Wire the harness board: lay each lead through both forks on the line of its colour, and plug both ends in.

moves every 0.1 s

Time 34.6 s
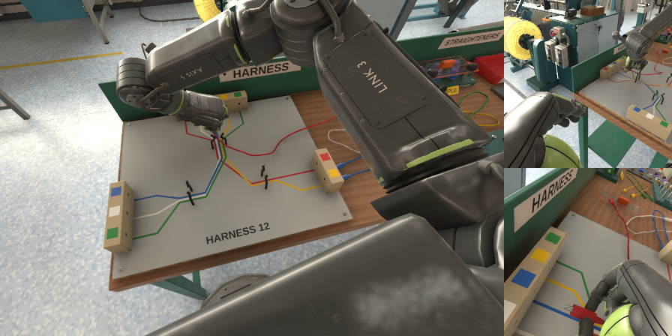C556 R474607361495597525598500518001t518535606i519556608m506545563r490543555l478542550e520532335 L360553280559580487470507405096t515512623i521394624m504394625r487393622l472396602e372526209 E477557

R490502508499499502500
R485499504498499503500
R481497500496500504500
R478496497496500505500
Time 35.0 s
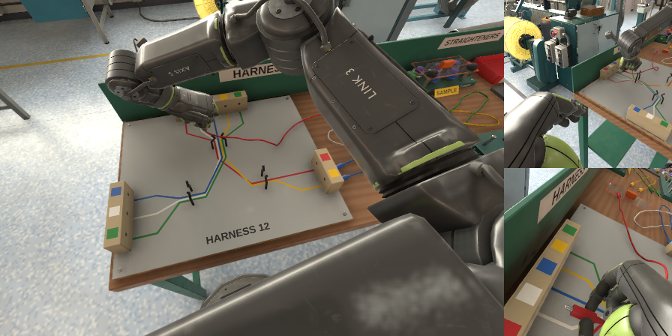C556 R467607363492597522598504519001t518535606i519556608m506545563r490543555l478542550e515535333 L360553280559580487470507405096t515512623i521394624m504394625r487393622l472396602e372526209 E477557

R476498496496500505500e486515495
R478500495496500504500e485519495
R483504496497501503500t502515492i503486491e484518494
R487505498498502502500e487517493
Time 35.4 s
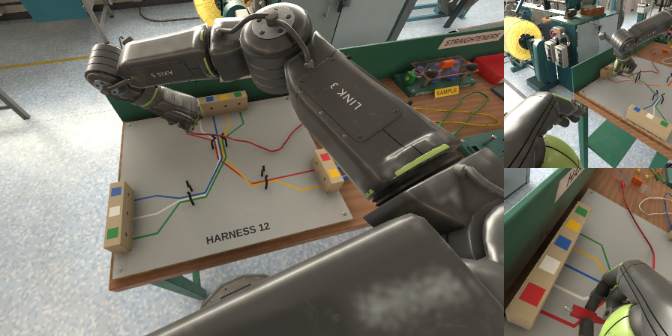C556 R457607361486598516598511518001t518535606i519556608m506545563r490543555l478542550e510541331 L360553280559580487470507405096t515512623i521394624m504394625r487393622l472396602e372526209 E477557

R493505499e492517496
R498504499500501501500
hold
hold
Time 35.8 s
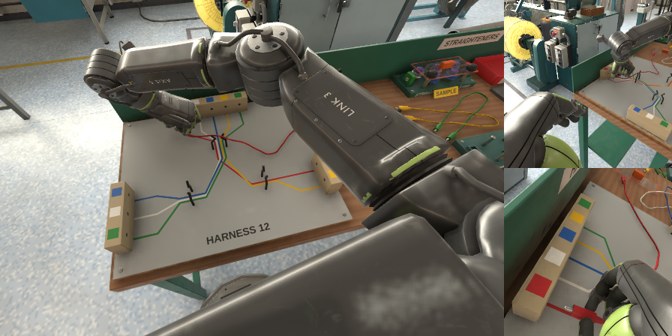C556 R455610361485598516598512516001t518535606i519556608m506545563r490543555l478542550e508546330 L360554280559580487470507405096t515512623i521394624m504394625r487393622l472396602e372526209 E477557

hold
hold
R502499500500501500500
R504499500
R507499501501500499500e503505502
